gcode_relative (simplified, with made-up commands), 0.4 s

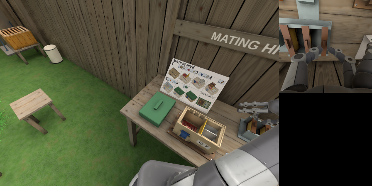R 488 -504 943, 4 8 -100, 48 87 9, 17, tips 0 -22 176, 30 125 157, 0 19 178, -30 125 157. Base. Head 9 47. Camera 19 169 1566, 67 11 -73, 16 -99 0

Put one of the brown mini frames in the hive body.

G91 G1 X-0.2 Y-1.0 Z-31.1 A0.0 B0.0 C0.0 S17.8
